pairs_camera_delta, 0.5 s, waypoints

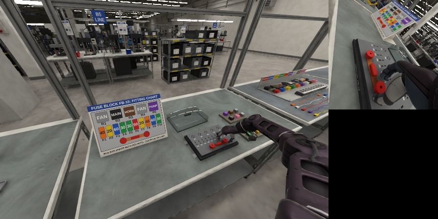R 367 186 672, 0 82 58, -88 -27 39, 42, tips 12 12 104, 20 67 105, 5 66 105, -8 34 55, -18 33 50. Base. Head -14 35. Camera 597, 0 -81 -58

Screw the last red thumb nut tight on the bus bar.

position x=+5 y=+2 z=-2 grip=-9 thumb thumb_x=+0 thumb_y=+5 thumb_z=+0 index index_x=+0 index_y=-5 index_z=+0 middle middle_x=+0 middle_y=-4 middle_z=+0 ring ring_x=+0 ring_y=-1 ring_z=-1 little little_x=+0 little_y=+0 little_z=+0 | base forward=+0 left=+0 turn_left=+0.0 | head pan=-0.1 tilt=+0.0
